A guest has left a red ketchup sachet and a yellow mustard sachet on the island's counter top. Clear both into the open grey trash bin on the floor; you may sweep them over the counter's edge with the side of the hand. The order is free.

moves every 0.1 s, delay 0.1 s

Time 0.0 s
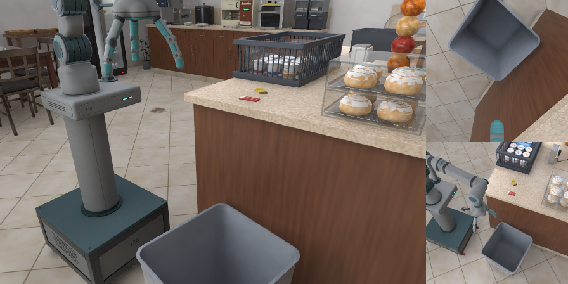C525 R453535455500600500561500579185t500394679i591553679m409553679e386456539

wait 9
R501500501t500501500i499500500m501500500
R506501507t500512500i490494500m510494500
R512503514500501500500
R520506522500502500500t500511499i491495499m509495499
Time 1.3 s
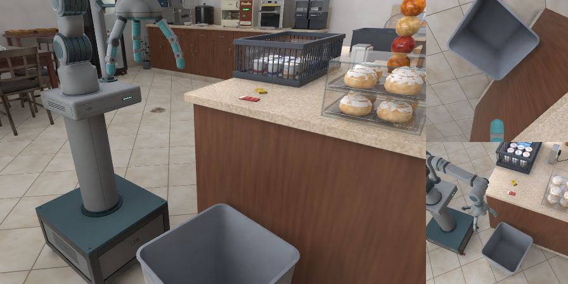C525 R455536458500600500562500579178t500401679i585549680m415549680e386456539

R526508529500502500500t500507499i491495499m509495499
R531509534500502500500t500506500i490495500m510495500
R534509537500502500500t500506500i490494500m510494500
R535510539500502500500t500506500i489494500m511494500
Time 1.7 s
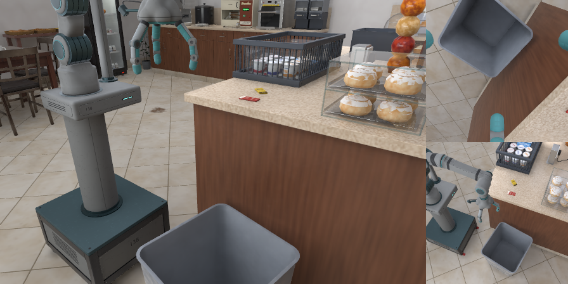C525 R467539471500600500564501577153t500412679i574543679m426543679e388456543

R535510539501503499500t500507500i490494500m510494500
R535510539501503499500t500508500i490494500m510494500
R535509539500502499500t500508500i490494500m510494500
R534509539500502499500t500509500i490494500m510494500
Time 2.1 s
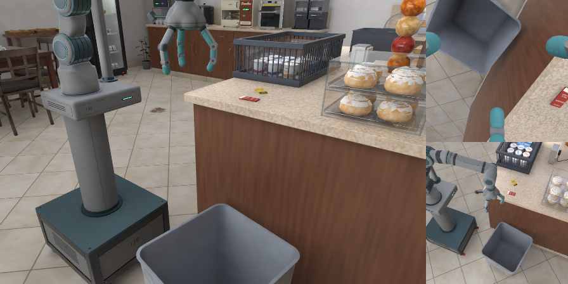C525 R483544489499600499567501574128t500421679i562536679m438536679e394458547

R534510538501503499500t500509500i490494500m510494500
R535511538501503500500t500509500i490494500m510494500
R535510538501502500500t500509500i490494500m510494500
R535510538501502499500t500511500i490494500m510494500
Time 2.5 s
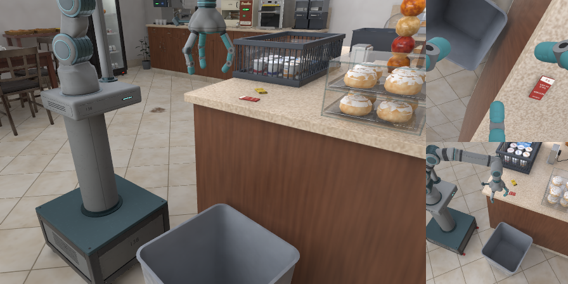C525 R498548506499600499571501571103t500432679i550529679m450529679e401461550

R535509538500503499500t500512500i490494497m510494497
R535509539500502499500t500512500i489494492m510494492
R535510539501502499500t500512500i491495490m509495490
R535510539501503499500t500512497
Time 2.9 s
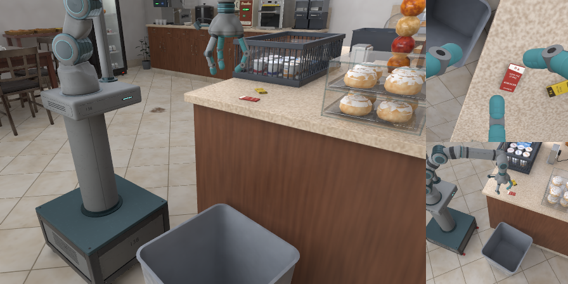C525 R514552524499600499573501568073t500446679i537521674m463521674e411466555

R535510539t500512492
R535509538500502499500t500503498i499499499m502499499
R534510538500503499500t500506501i491495496m509495496
R535510538501503499500t500504496i499500500m500499500
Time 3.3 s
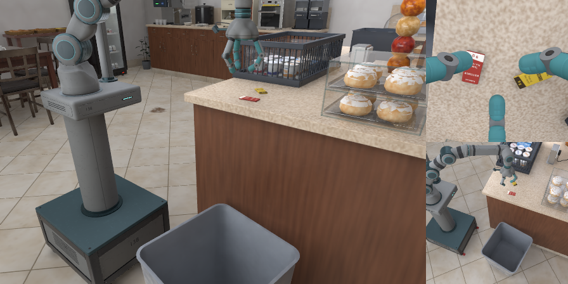C525 R529557541499600499576501565060t500457674i533519668m467519668e423476561

R534510538501502499500t500508496i495497497m505497497
R530509534500502499500t500510494i492495496m508495496
R526507528500502499500t500499497i504502501m496502501
R519505520
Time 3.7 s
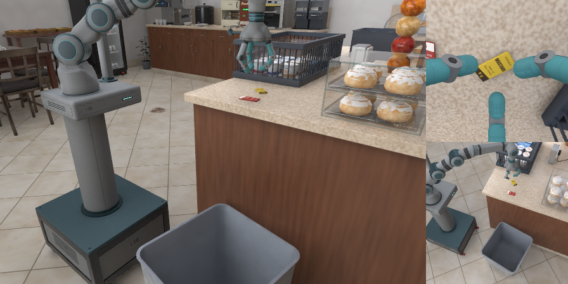C525 R543561557499600499578501562041t500467670i525515665m475514665e436491567

R512503513
R506502506
R502501502
hold
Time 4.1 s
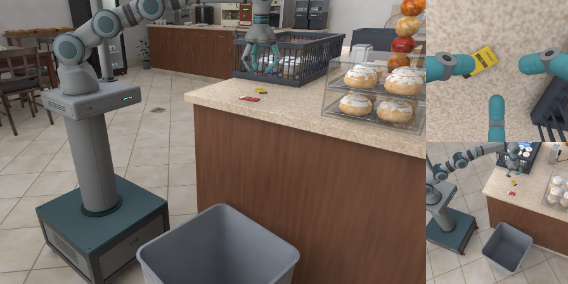C525 R548563562500600499579500562057t500462669i533519668m467519668e441501570

hold
R501500486
R501500475
R500500481
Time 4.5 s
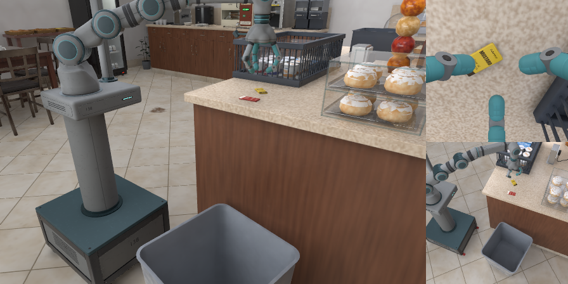C525 R548562558500600499578500562057t500462669i533519668m467519668e442501569

R500499494500499500500
hold
hold
R501512500
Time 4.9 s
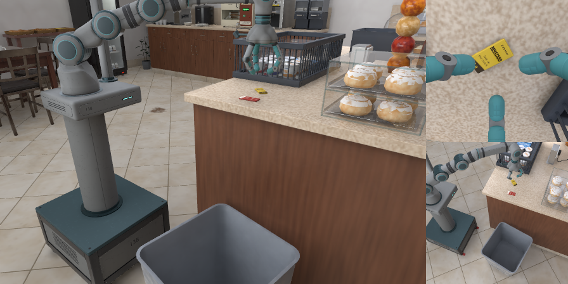C525 R548562555500600500578500563057t500461669i533519668m467519668e442502567

R502524500
R502528499
R503524499
R502524499
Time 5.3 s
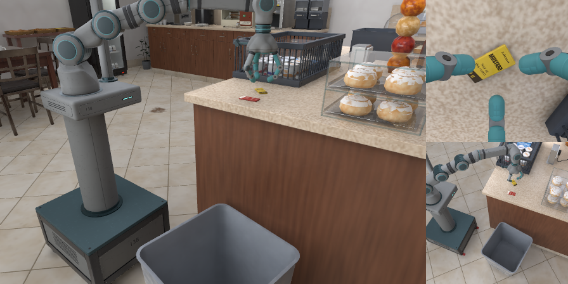C525 R549572555500600500578500563057t500461669i533519668m466519668e443504567

R501522499
R501516499
R500512500t500502497i498499496m503499496
R500508500t500502498i498499499m502499499
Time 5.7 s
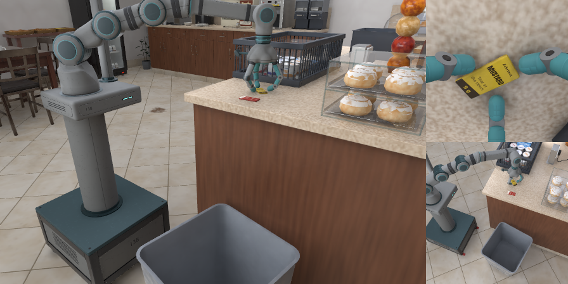C525 R550581555500600500578500563057t500462668i533519668m467519668e443506567

R500509501t500504498i496498498m504498498
R500508501i496498499m504498499
R500509501
R500509501t500502500
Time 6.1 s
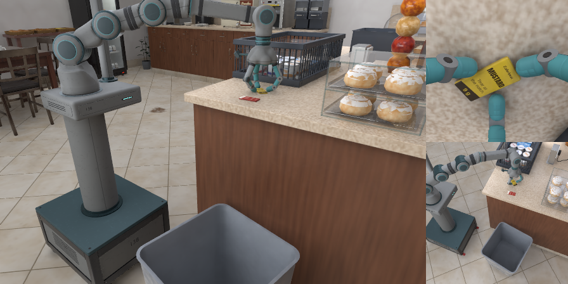C525 R550582555500600499578501563049t500465665i529517665m471517665e443506567

Rt500502500i498499499m501499499
Rt500502499m501499498
Ri498499498m502500498
Rt500501498m501500498
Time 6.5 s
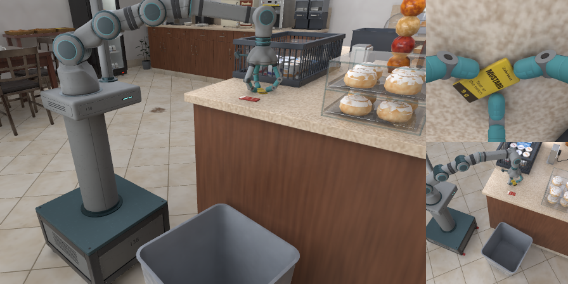C525 R550582555500600499578500563044t500468663i527516663m473515663e443506567

R500505500t500504497i496498496m504498496
R500501500
R499496500
R500490500
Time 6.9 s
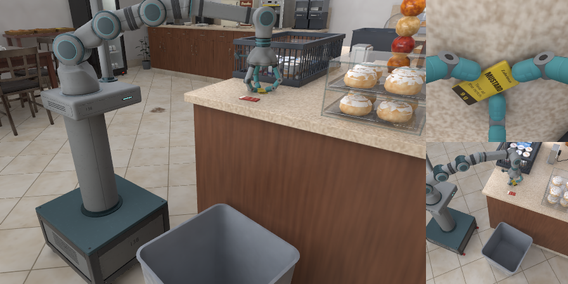C525 R550583555500600500578500563040t500469661i525515660m475515661e443506567

R500484500i499499499m502498498
R500478500t500501499i500499500m501499499
R500473500
R500470500t500502499
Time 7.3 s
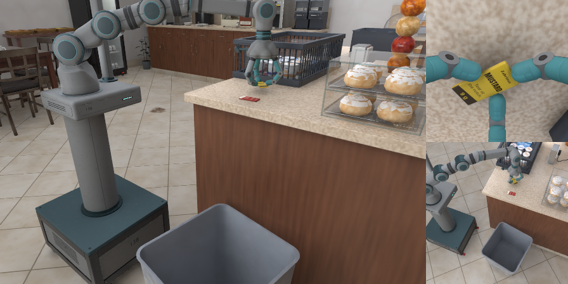C525 R550575555500600500578500563040t500470660i525514660m475515660e443505567

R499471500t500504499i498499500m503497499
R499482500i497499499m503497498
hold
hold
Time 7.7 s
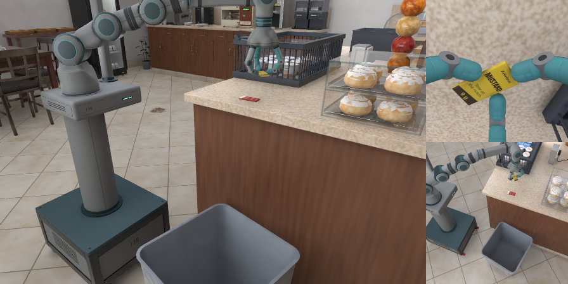C525 R550565555500600500578500563039t500470661i524514660m475515661e443505567

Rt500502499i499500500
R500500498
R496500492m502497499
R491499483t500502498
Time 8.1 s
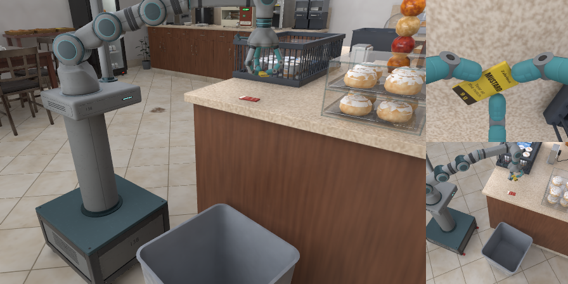C525 R549565554500600500578500563039t500470661i524515660m475515660e444506567

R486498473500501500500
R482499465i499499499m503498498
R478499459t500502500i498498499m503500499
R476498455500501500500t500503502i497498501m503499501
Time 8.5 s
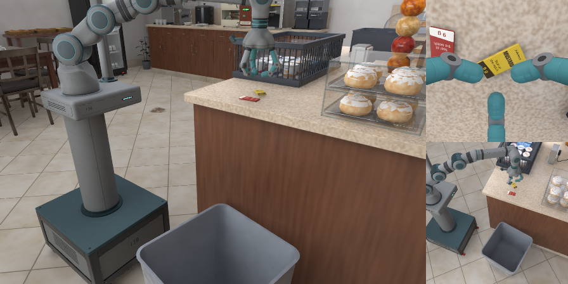C525 R543565541500600500578500562035t500472659i524514660m477513659e438495562

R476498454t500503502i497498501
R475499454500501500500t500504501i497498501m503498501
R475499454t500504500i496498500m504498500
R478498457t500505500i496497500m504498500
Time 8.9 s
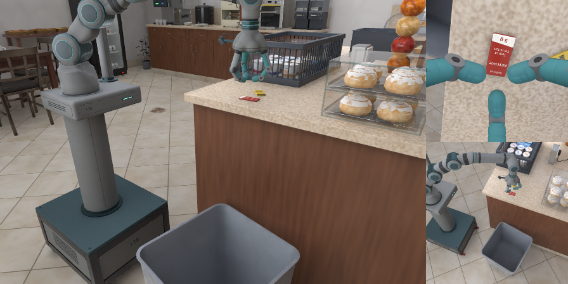C525 R532565520501600500579499561027t500476661i520512661m480511661e431485553

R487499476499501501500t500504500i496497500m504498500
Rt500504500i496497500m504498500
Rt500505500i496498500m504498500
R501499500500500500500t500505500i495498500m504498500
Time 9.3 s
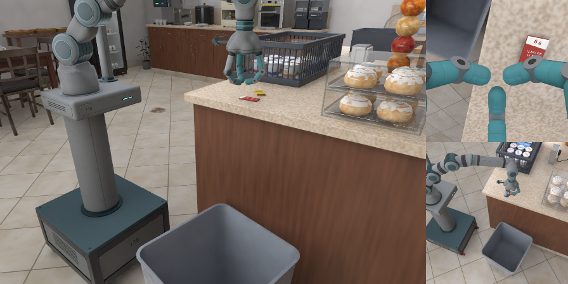C525 R527565511500600500580500560017t500482661i516509661m485509661e427482549

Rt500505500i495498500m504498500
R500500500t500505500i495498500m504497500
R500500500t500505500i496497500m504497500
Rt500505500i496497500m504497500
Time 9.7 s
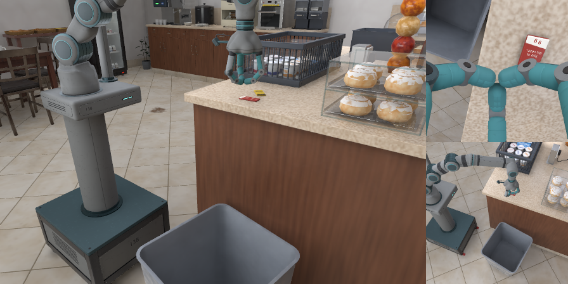C525 R527565511500600500580500560005t500488661i510506661m489506661e428483549

Rt500495500i505502500m496502500
R503500506t500487500i516509500m485509500
R507501513500501500500t500478503i520512506m480512506
R512502521t500480506i520512507m480512507
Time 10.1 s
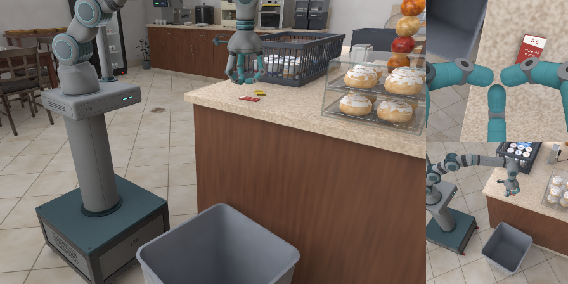C525 R528565513500600500580500560019t500481661i517510661m483510661e428483549

R516503528500501500500t500485505
R519504533500502500500
R521505536500502500500t500496502
R521505538500502500500t500498501
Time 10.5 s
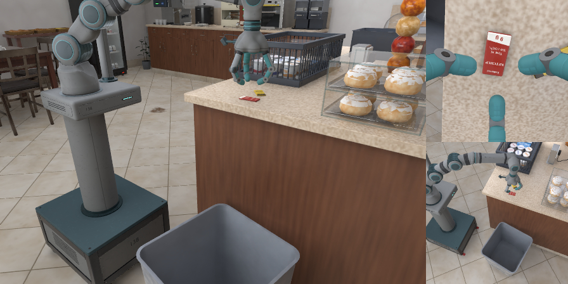C525 R536566526500600500581500558056t500463667i533519668m467519667e432487554

R521504537
R519504533500501499500t500500499
R516504528t500499500
R512502521501501500500
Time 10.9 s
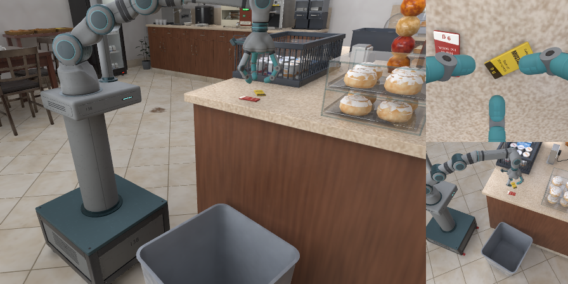C525 R544568542500600499583501556057t500462667i533519668m467519668e438496561

R508502513501501500500
R504500507
R501500502
hold
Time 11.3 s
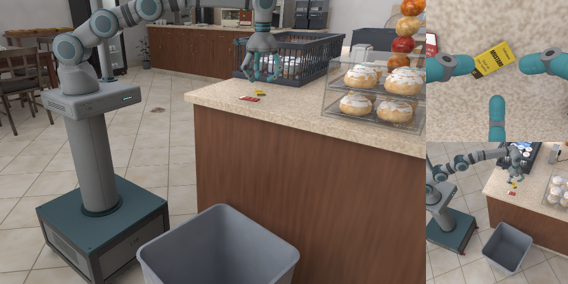C525 R547569547500600500583500555058t500461668i533519668m467519668e442501564

hold
R500511500
R500522501
R500525501
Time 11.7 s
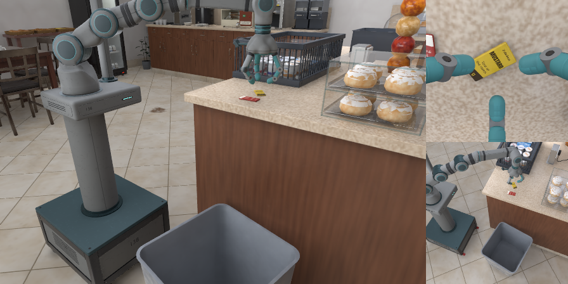C525 R547572547500600500583500555058t500461668i533519668m467519668e442501563

R501519501
R500516500
R499513500t500502498i498499496m502499496
R500508500t500503499i498499499m502499499
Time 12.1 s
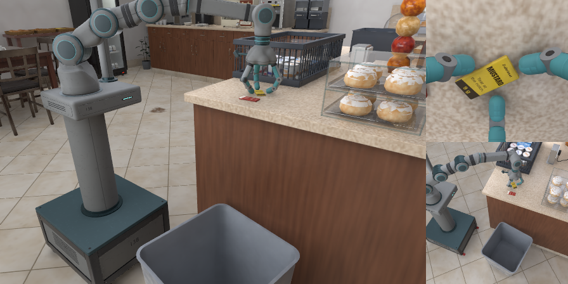C525 R547581547500600500583500556057t500462667i533519668m467519667e442503564

R500508500t500503500i496498499m504497499
R500509500t500503500i496498499m504497499
R501510501t500503500i496498498m504498498
Rm503499498
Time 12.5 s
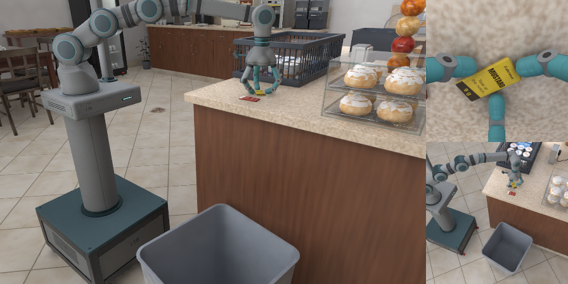C525 R547581547500600499583501555049t500464665i529517665m471516665e442503564

Rt500502500i498499498m502499498
Rt500501500m502499498
Rt500502499i499499498m501499498
Rt500504497i496497495m504497495
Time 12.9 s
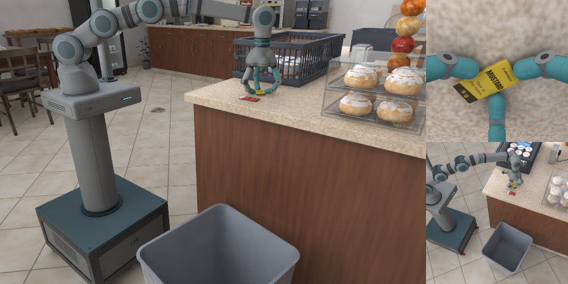C525 R548582547500600500583501556044t500467663i527516663m474515663e442504564

R500505500t500504497
R500500500
R500495500i498499499
R500489500
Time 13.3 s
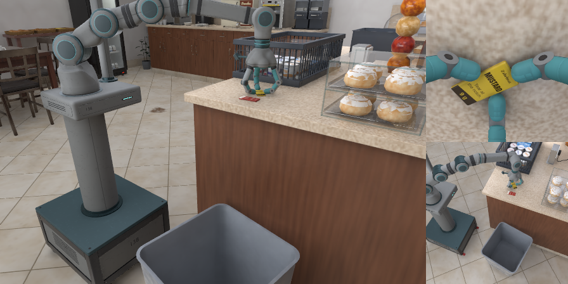C525 R547583547500600500583500556040t500469661i525514659m475515660e442504564

R500485500
R500479500
R500473500
R500469500
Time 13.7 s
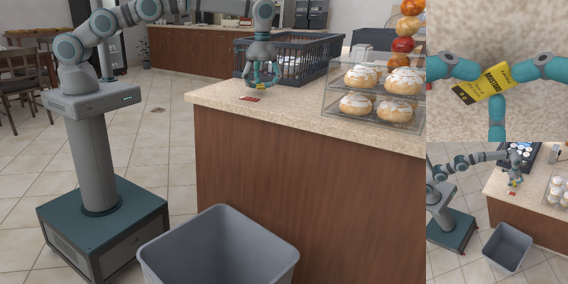C525 R548575547500600500583500556039t500469661i525514659m475515660e442502564

R499472500
R499482500
R500494500
hold
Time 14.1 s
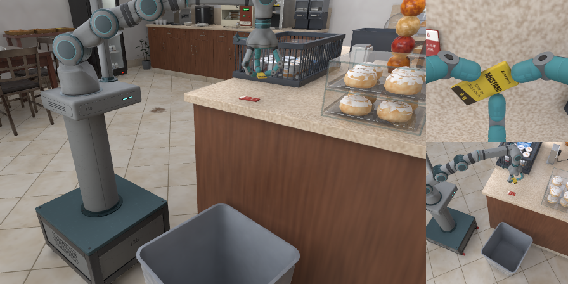C525 R547565547500600500583500556039t500469660i525514659m475515660e441501564

hold
R496500492
R491500483500501500500
R486499473
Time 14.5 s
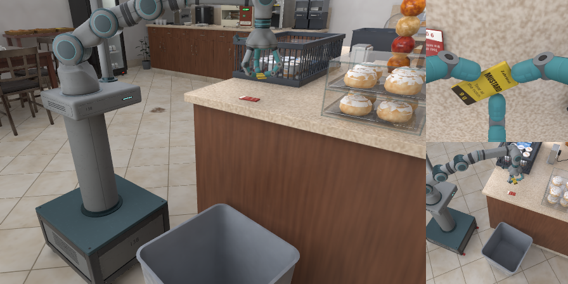C525 R546565545500600500583500555039t500469660i525514659m475515660e441501563

R482499466
R479498459
R477498456
R476499454
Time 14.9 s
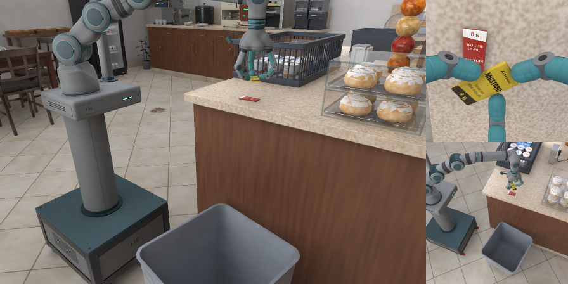C525 R538565529500600500584499555039t500469660i525514659m475515660e435491557

R476499454499501500500
R476498454
R476499454
R476501454t500503498i499500500m502498499
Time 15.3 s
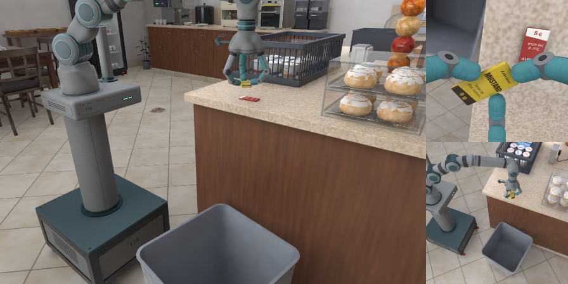C525 R528565508501600500584499554039t500469660i525514659m475515660e429484549

R476504454500501501500
R477509455
R478515457499501500500
R479523461
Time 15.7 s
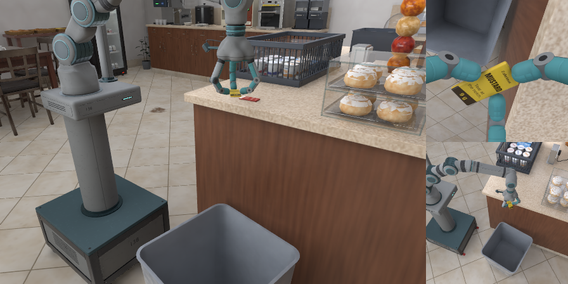C525 R517568487500600500585500553039t500470660i525515660m475515660e425483540

R482531465
R485540471
R488543477
R491546483499501500500
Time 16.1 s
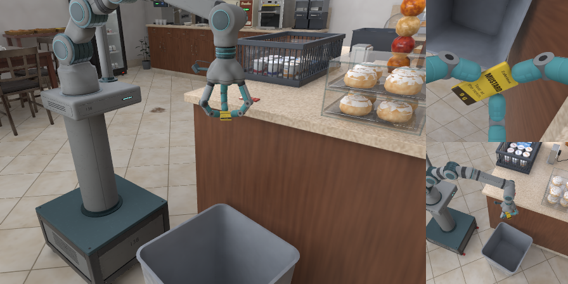C525 R510583473500600500585500553039t500470660i525515660m475515660e424486533

R493549487
R495550490
R495551492500501499500
R496551492
